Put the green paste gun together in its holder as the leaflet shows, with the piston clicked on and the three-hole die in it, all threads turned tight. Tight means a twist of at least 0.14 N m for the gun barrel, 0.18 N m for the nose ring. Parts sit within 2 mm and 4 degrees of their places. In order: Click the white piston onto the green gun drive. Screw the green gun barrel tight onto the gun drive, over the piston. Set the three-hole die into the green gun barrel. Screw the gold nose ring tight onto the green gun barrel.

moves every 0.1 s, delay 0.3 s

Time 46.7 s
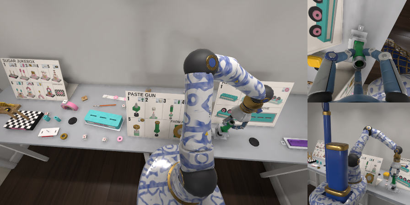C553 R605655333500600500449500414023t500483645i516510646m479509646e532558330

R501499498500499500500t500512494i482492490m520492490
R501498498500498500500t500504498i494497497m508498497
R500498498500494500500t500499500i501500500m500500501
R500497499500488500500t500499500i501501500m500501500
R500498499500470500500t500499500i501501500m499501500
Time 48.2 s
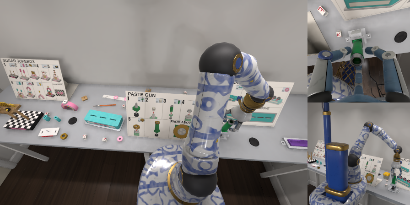C553 R605654333500600500586499448040t500471646i523513646m475515647e542544314

R500499500501439501500
R500499500500440501500
R499500500500439500500
R499500500501439501500e509496490
R500500500501439501500
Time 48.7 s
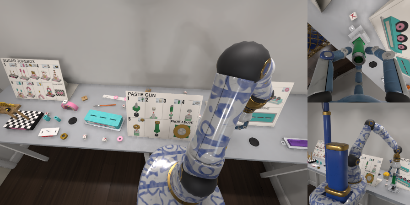C553 R606654333500600500585500553039t500472647i523513646m476514647e549540306

R500500501500439500500
R500500500500440500500
R499499500500439501500
R500499500501439501500
R500500500501439500500
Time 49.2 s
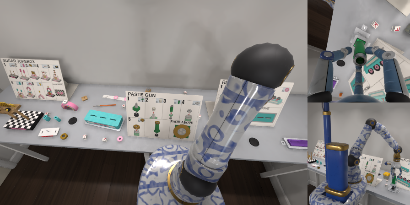C553 R605654333500600500491500600039t500472647i523513646m476514647e554539301

R500500500501443500500
R500500500500464500500
hold
R500500500500498500500
hold
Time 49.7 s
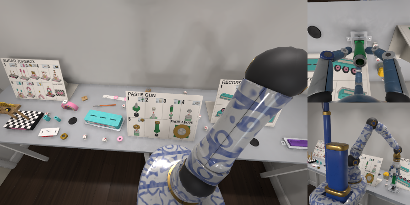C553 R606654333500600500410500543039t500472647i523513646m476514647e558538296

hold
R500500500500501500500t500503500i498499501m503498500
R500501500500502500500t500506500i496498501m505497500
R500501500500504500500i496498500m505497500
R500501500500505500500t500506500i495497500m505497500
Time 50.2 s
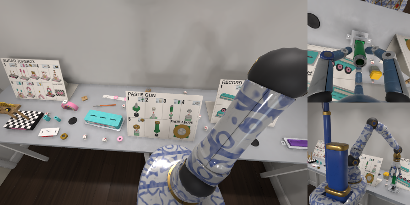C553 R606654333500600500408500539038t500473647i523513646m476514647e558538296

R500501500500510500500t500506500i499499500m501499500
R500501500500517500500t500506499i499500499
R500501500499534500500t500501500i496499499m503498499
R500501499499549500500t500507496i487494494m513492494
R500501500499558499500t500514493i478489489m522487488e490502512
